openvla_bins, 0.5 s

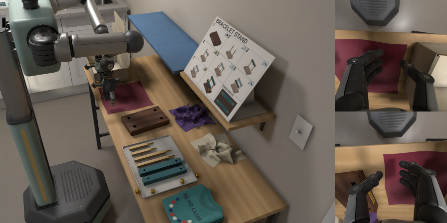R -319 -63 1750, -2 79 61, -41 -56 72, 38, tips 0 -29 145, 23 27 147, 0 27 147, -23 27 147. L -397 -185 1896, -3 79 62, -36 -58 73, 37, tips 0 28 145, 23 -26 147, 0 -26 147, -23 -26 147. Base. Camera 1113, 3 -79 -61

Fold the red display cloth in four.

127 132 133 128 128 128 78 128 128 128 128 128 128 128 128 128 128 128 128 126 137 135 128 124 126 76 128 128 128 128 128 128 128 128 128 128 128 128 128 128 128
